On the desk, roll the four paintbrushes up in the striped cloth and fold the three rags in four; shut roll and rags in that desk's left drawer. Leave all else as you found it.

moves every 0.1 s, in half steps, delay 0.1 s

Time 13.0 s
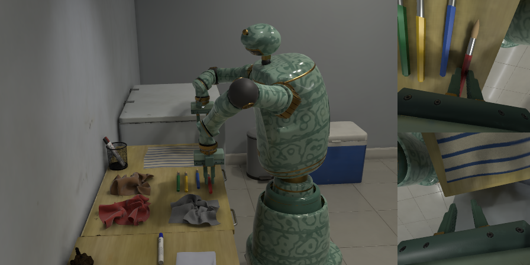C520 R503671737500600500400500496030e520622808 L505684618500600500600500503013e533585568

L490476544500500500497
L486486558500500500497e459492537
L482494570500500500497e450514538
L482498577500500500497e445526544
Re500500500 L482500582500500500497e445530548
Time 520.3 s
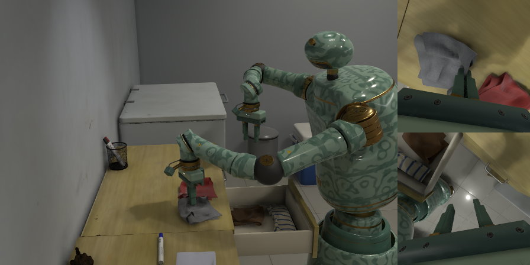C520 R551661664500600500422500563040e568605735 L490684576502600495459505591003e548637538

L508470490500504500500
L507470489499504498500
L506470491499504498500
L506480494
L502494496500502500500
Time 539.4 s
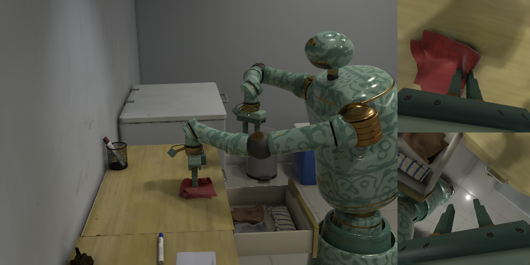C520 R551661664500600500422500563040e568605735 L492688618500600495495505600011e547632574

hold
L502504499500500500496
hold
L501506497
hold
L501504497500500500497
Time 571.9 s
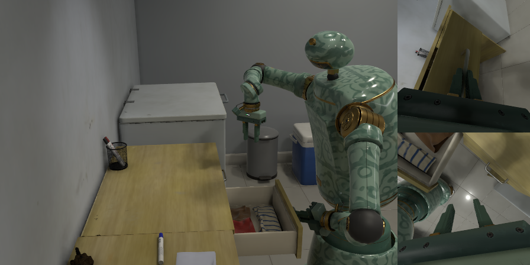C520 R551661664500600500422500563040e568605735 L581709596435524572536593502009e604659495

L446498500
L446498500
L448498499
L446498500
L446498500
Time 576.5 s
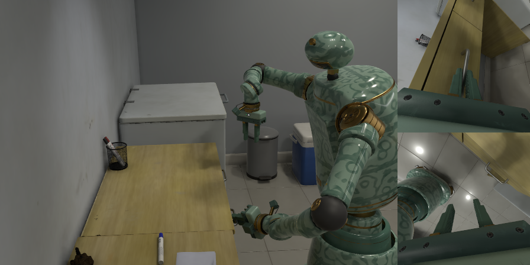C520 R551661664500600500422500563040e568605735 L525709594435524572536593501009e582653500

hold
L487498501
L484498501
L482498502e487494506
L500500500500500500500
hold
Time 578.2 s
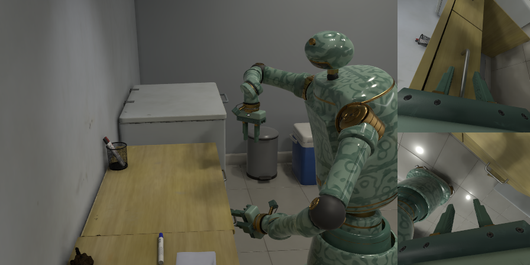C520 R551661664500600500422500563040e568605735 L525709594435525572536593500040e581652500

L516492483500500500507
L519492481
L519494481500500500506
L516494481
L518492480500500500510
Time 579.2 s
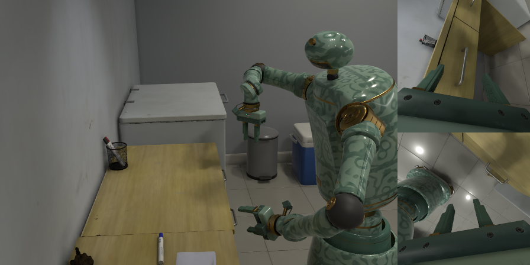C520 R551661664500600500422500563040e568605735 L536705584435525571535594500080e591646491

L537482477501500502510
L535482476
L535484476500500500510
L537486477
L534486479
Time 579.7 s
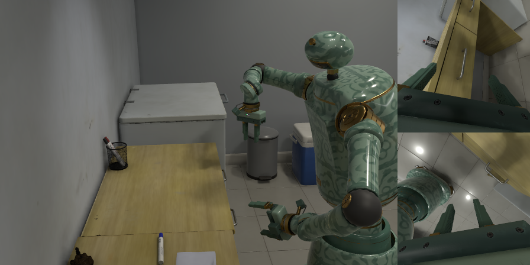C520 R551661664500600500422500563040e568605735 L546700578434525571535594500110e599640485

L520490487
hold
hold
hold
hold
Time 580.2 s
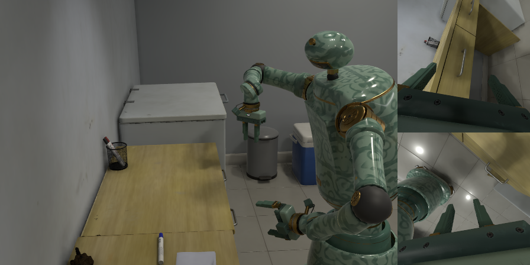C520 R551661664500600500422500563040e568605735 L551699575434525571535594500110e603638483

hold
hold
hold
hold
hold
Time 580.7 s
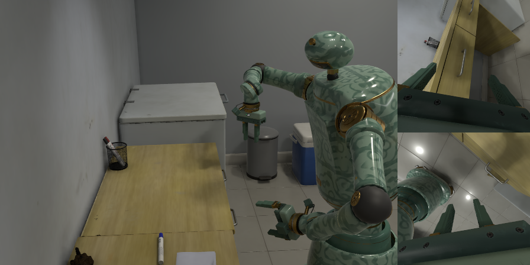C520 R551661664500600500422500563040e568605735 L551699575434525571535594500110e603638483

done
